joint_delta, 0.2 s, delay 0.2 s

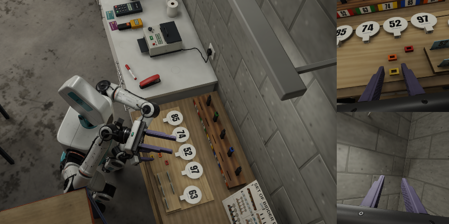R joints 150 31 -87 78 59 -66 -128, 534 -182 832, 98 0 17, 0 -100 0, 44. L joints 104 -12 -120 115 73 -97 -19, 377 45 54, 59 40 -71, 55 -83 0, 44. Torso joints 343. Base. Camera 620 -706 2058, -10 47 -88, 96 27 4

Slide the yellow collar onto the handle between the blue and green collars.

L472499459477466523501460 B500500500
